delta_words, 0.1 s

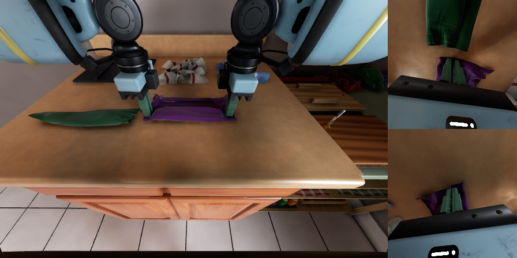R 102 244 286, -1 100 0, -3 0 -100, 2. L -133 245 286, -2 100 -4, 4 4 100, 7. Base. Head 0 49. Camera 1159, 0 75 66, 100 0 0

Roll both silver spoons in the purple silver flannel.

R down 3 tipaway 0 close 2 L left 1 down 5 near 2 tipaway 0 open 1 B500500500 E501500
